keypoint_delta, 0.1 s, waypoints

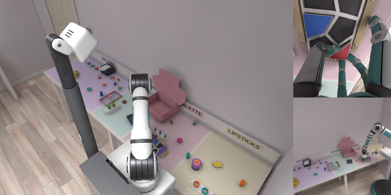R -51 1188 911, -1 100 0, -100 -1 -3, 25, tips 0 -21 146, 89 -29 145, 11 17 146, -12 16 146, -89 -29 145. Base. Camera 1213, -2 65 76, 100 2 0

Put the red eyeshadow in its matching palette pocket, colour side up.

R503499500481501500509500501t500511494i500500500m493492495r506493495l500500500 B500500500
